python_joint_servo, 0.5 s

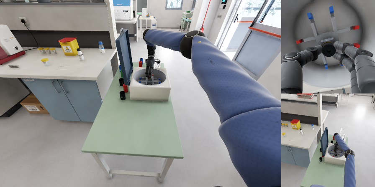R joints 98 16 -115 39 -81 22 -35, 1047 -289 177, 0 0 -100, -85 53 0, 26, tips 0 -25 176, 15 24 178, -15 22 178. Torso joints 633. Base. Head -11 40. Camera 143 -21 738, 75 -14 -65, -19 -98 0
arm.servo_j([1.710, 0.284, -2.004, 0.676, -1.422, 0.382, -0.615])
arm.gripper.move(0.026)
arm.move_thumb(0.000, -0.025, 0.176)
arm.move_index(0.015, 0.024, 0.178)
arm.move_middle(-0.015, 0.022, 0.178)
torso.move(0.633)
base.move(0.000, 0.000, 0.000)
head.move(-0.192, 0.698)

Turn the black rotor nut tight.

arm.servo_j([1.702, 0.288, -1.948, 0.663, -1.460, 0.336, 0.347])
arm.gripper.move(0.011)
arm.move_thumb(0.000, -0.013, 0.172)
arm.move_index(0.015, 0.017, 0.175)
arm.move_middle(-0.015, 0.015, 0.176)
torso.move(0.626)
head.move(-0.190, 0.698)
